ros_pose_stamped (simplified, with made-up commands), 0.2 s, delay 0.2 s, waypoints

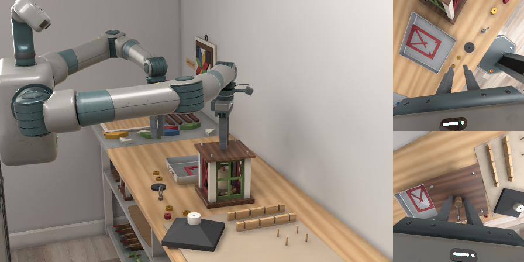R 705 -14 202, 0 0 -100, -44 -90 0, 37. L 510 199 189, 0 0 -100, -76 -65 0, 31. Base. Camera 89 -1940 918, 25 92 -31, 97 -26 -1
right_pose: {position: {x: 0.7045, y: -0.0137, z: 0.2019}, orientation: {x: 0.974, y: -0.226, z: -0.001, w: 0.000}}
right_gripper: {position: 0.0373}
left_pose: {position: {x: 0.5098, y: 0.1994, z: 0.1888}, orientation: {x: -0.908, y: 0.419, z: -0.002, w: 0.002}}
left_gripper: {position: 0.0315}
base: {forward: 0.0000, left: 0.0000, turn_left: 0.000}

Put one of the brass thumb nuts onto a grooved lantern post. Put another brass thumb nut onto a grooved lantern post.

right_pose: {position: {x: 0.7044, y: -0.0139, z: 0.2287}, orientation: {x: 0.974, y: -0.225, z: -0.001, w: 0.000}}
left_pose: {position: {x: 0.5099, y: 0.1988, z: 0.1889}, orientation: {x: -0.908, y: 0.419, z: -0.002, w: 0.002}}
base: {forward: -0.0004, left: 0.0000, turn_left: 0.000}
